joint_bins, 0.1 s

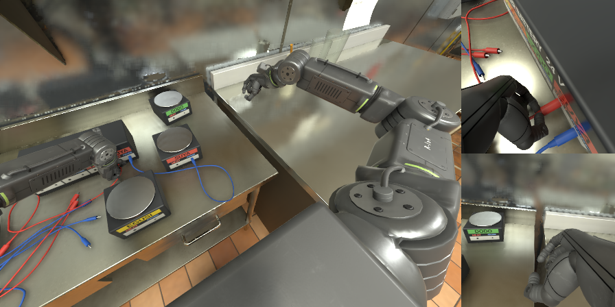R joints 57 78 -52 103 77 -48 56, 560 -357 210, 21 50 -84, 94 -34 3, 10, tips 14 24 90, 15 55 91, 5 36 63, -8 34 55, -18 32 50. L joints 87 24 -112 73 72 -65 160, 635 139 23, 38 -44 -82, 1 -88 47, 0, tips 14 -33 89, 16 -46 91, 5 -36 54, -8 -34 49, -18 -33 44. Torso joints 788. Base. Head -30 51. Camera 115 -39 553, 54 -32 -78, -51 -86 0

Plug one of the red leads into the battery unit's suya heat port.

128 129 128 129 128 128 128 30 128 128 128 128 128 128 128 128 128 128 128 128 128 128 128 129 129 128 131 127 128 129 2 128 128 128 128 128 128 128 127 128 128 127 127 128 127 127 128 128 128 128 128 128
